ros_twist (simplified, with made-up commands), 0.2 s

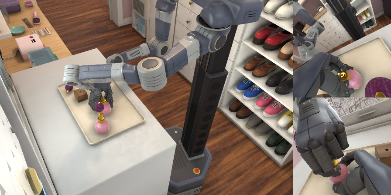R 510 127 35, -4 84 -55, 100 5 1, 51, tips 16 13 124, 24 79 125, 7 78 125, -10 44 56, -22 42 51. L 509 132 81, 1 -1 -100, 87 49 0, 21, tips 15 -28 124, 24 -65 125, 5 -63 125, -10 -43 56, -22 -42 51. Base. Camera 623 983 936, -25 -67 -70, -95 32 3

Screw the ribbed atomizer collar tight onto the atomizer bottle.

right_twist: {linear: {x: 0.000, y: -0.002, z: 0.000}, angular: {x: 0.00, y: 0.00, z: 0.00}}
right_gripper: {position: 0.036}
right_thumb: {thumb_x: 0.000, thumb_y: 0.000, thumb_z: 0.000}
right_index: {index_x: 0.000, index_y: 0.000, index_z: 0.000}
right_middle: {middle_x: 0.000, middle_y: 0.000, middle_z: 0.000}
right_ring: {ring_x: 0.000, ring_y: 0.000, ring_z: 0.000}
right_little: {little_x: 0.000, little_y: 0.000, little_z: 0.000}
left_twist: {linear: {x: 0.002, y: 0.001, z: 0.000}, angular: {x: 0.00, y: 0.03, z: -1.86}}
left_gripper: {position: 0.006}
left_thumb: {thumb_x: 0.000, thumb_y: 0.000, thumb_z: 0.000}
left_index: {index_x: 0.000, index_y: 0.000, index_z: 0.000}
left_middle: {middle_x: 0.000, middle_y: 0.000, middle_z: 0.000}
left_ring: {ring_x: 0.000, ring_y: 0.000, ring_z: 0.000}
left_little: {little_x: 0.000, little_y: 0.000, little_z: 0.000}
cmd_vel: {linear: {x: 0.000, y: 0.000}, angular: {z: 0.00}}
